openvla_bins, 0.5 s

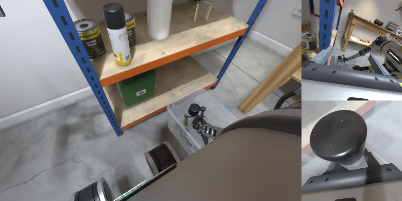R 268 101 879, -1 -19 98, 100 0 1, 65. L -268 -125 203, 94 -16 30, 32 68 -66, 110. Camera 879, 0 -59 -81

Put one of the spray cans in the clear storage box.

129 129 130 128 128 128 127 128 128 128 128 128 128 255
